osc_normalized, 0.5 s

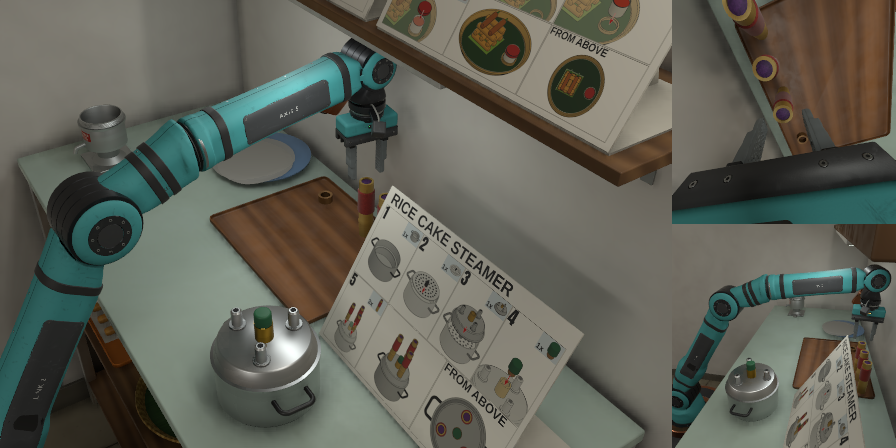R 907 -99 163, 0 0 -100, -95 30 0, 50. Camera -17 -1008 968, 55 59 -59, 73 -68 -1

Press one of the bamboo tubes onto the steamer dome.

[0.009, -0.003, -0.174, 0.000, 0.000, 0.000, 0.09]
